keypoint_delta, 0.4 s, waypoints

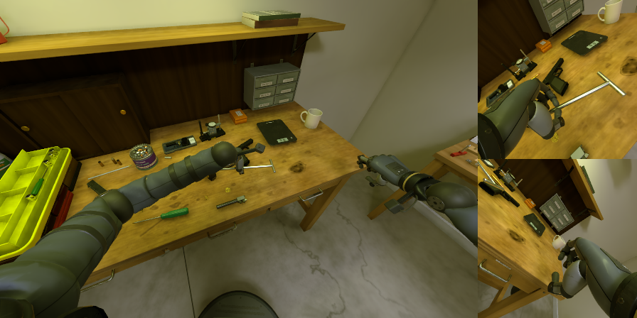R 437 462 378, 9 87 49, -36 -43 83, 16, tips 17 25 107, 17 69 108, 6 44 75, -10 40 66, -21 39 59. L 12 516 443, 24 97 1, 8 -1 -100, 0, tips 18 -35 106, 19 -54 108, 7 -45 63, -10 -43 56, -22 -41 51. Head 3 46. Camera 614, 0 72 69, 100 0 0

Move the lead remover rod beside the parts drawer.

R500500500500500499500500499t500500500i500500500m500500500r500500500l500500500 L605529475506499512495499519t500494498i501507495m500500500r500500500l501501500
